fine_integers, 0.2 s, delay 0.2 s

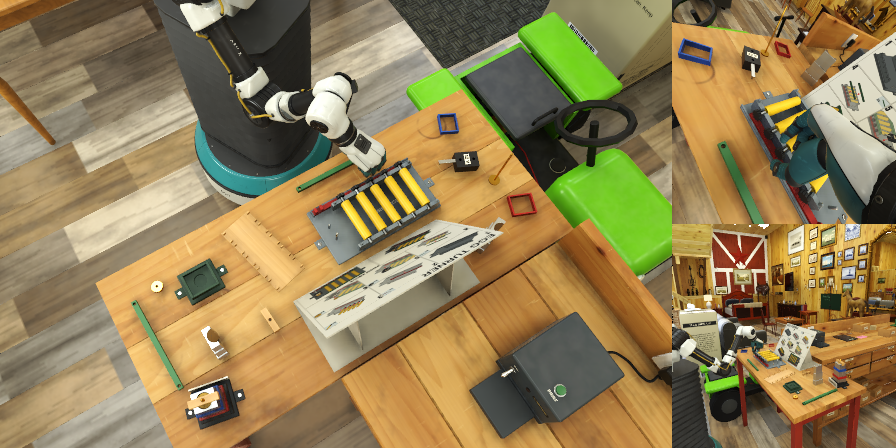R 573 -247 84, -1 8 -100, 99 13 0, 15, tips 15 26 124, 15 69 126, 6 43 74, -10 41 66, -21 39 60. Base. Camera 817 -847 1315, -17 32 -93, 84 54 3
57309,-24694,8382,-20342,-23154,-844,1525,1481,2571,12397,1519,6883,12555,620,4309,7426,-1023,4067,6619,-2131,3912,5955,0,0,0

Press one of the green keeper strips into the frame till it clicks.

52674,-25496,6630,-23044,-17118,-4602,1546,1491,2557,12399,1508,6869,12549,605,4342,7384,-1028,4078,6580,-2100,3904,5944,1,-3,-1
